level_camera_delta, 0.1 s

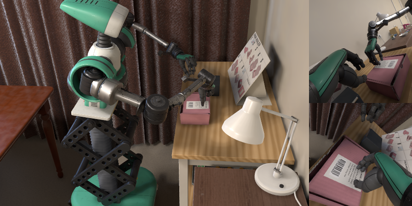R 199 910 1483, -1 100 0, 17 0 99, 30, tips 14 24 125, 24 69 125, 6 69 126, -10 40 66, -21 39 60. L 149 841 1667, 26 73 -63, -46 66 58, 19, tips 15 -30 125, 24 -64 125, 6 -64 125, -10 -40 66, -22 -39 59. Base. Camera 1798, -3 52 85, 100 5 0

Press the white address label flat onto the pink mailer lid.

R507511499500500499499t500500500i500500500m500500500r500500500l500500500 L500500500500500500501t500501500i500501500m500500500r500501499l500500500 B500500500
